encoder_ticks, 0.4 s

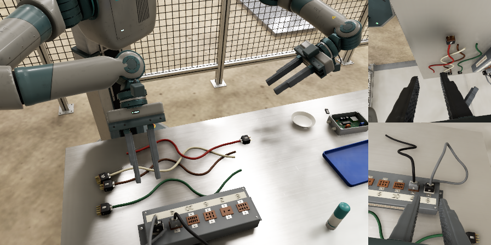R joints 96 64 -103 133 -136 95 -74, 587 -421 144, 56 -41 -72, -60 -80 0, 35. L joints 85 24 -92 52 -34 92 -98, 667 79 151, -47 -70 -53, 83 -56 0, 39. Torso joints 699. Camera 906 -668 697, -46 55 -70, 78 63 -1
3138,2779,876,3557,502,3126,1207,35,3015,2326,1002,2639,1663,3094,928,39,699

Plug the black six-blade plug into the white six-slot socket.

done
